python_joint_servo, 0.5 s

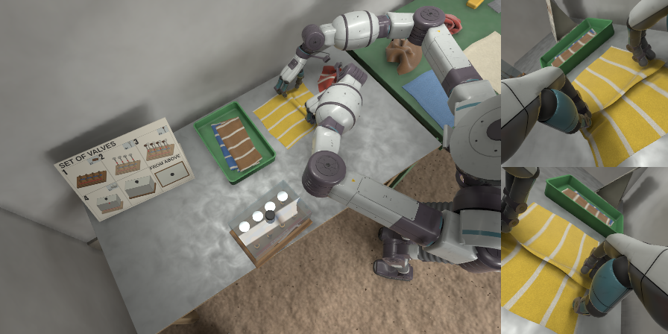R joints 116 70 -82 93 106 -56 -32, 771 -407 35, -1 0 -100, 65 76 0, 52, tips 22 22 153, 30 94 155, 6 94 154. L joints 130 -8 -97 92 68 -109 134, 637 -275 50, 0 0 -100, -80 -60 0, 0, tips 21 -51 154, 28 -63 155, 5 -63 155. Torso joints 291. Base. Camera 611 542 1268, 17 -39 -91, -96 -27 -6
right.servo_j([2.025, 1.220, -1.438, 1.622, 1.846, -0.985, -0.562])
right.gripper.move(0.052)
right.move_thumb(0.022, 0.022, 0.153)
right.move_index(0.030, 0.094, 0.155)
right.move_middle(0.006, 0.094, 0.154)
left.servo_j([2.271, -0.139, -1.693, 1.599, 1.188, -1.898, 2.333])
left.gripper.move(0.000)
left.move_thumb(0.021, -0.051, 0.154)
left.move_index(0.028, -0.063, 0.155)
left.move_middle(0.005, -0.063, 0.155)
torso.move(0.291)
base.move(0.000, 0.000, 0.000)

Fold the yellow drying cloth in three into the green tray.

right.servo_j([2.010, 1.221, -1.432, 1.623, 1.856, -0.955, -0.577])
right.gripper.move(0.034)
right.move_thumb(0.022, 0.034, 0.152)
right.move_index(0.030, 0.083, 0.154)
right.move_middle(0.006, 0.085, 0.154)
left.servo_j([2.256, -0.136, -1.704, 1.602, 1.174, -1.891, 2.338])
left.gripper.move(0.030)
left.move_thumb(0.021, -0.032, 0.154)
left.move_index(0.030, -0.083, 0.155)
left.move_middle(0.006, -0.083, 0.154)
